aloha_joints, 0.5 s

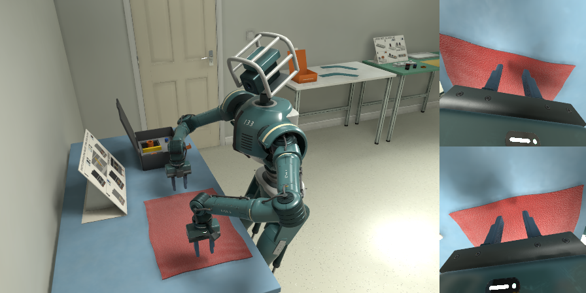R joints 60 38 -74 114 -113 95 -18, 387 -127 62, 0 1 -100, -100 1 0, 41. L joints 78 68 -96 115 79 -77 137, 389 304 59, 0 0 -100, 100 -2 0, 42. Torso joints 416. Base. Camera 596 1190 945, -26 -85 -46, -95 31 -3
[1.357, 1.182, -1.668, 1.999, 1.373, -1.341, 2.391, 0.38, 1.045, 0.670, -1.299, 1.993, -1.972, 1.661, -0.320, 0.37, 0.416, 0.000, 0.000, 0.000]

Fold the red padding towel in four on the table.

[1.334, 1.151, -1.758, 1.964, 1.319, -1.243, 2.411, 0.38, 0.982, 0.680, -1.339, 1.953, -2.047, 1.578, -0.343, 0.37, 0.414, 0.000, 0.000, 0.000]
